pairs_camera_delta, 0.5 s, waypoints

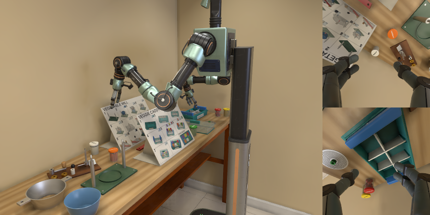R 269 -23 2134, 36 82 44, -40 -29 87, 72, tips 0 -45 146, 12 44 147, -12 44 147. L -263 -26 1421, -25 89 38, -5 38 -92, 71, tips 0 44 145, 12 -44 147, -12 -44 147. Base. Camera 1520, -3 -97 -26

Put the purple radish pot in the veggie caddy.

R: position x=-180 y=+22 z=-36 rotation rx=-6.9 ry=-0.6 rz=+13.3 thumb thumb_x=+0 thumb_y=+1 thumb_z=+0 index index_x=+0 index_y=+0 index_z=-1 middle middle_x=+0 middle_y=+0 middle_z=+0 | L: position x=+0 y=+0 z=+0 rotation rx=+0.0 ry=+0.0 rz=+0.0 grip=+1 thumb thumb_x=+0 thumb_y=+0 thumb_z=+0 index index_x=+0 index_y=+0 index_z=+0 middle middle_x=+0 middle_y=+0 middle_z=+0
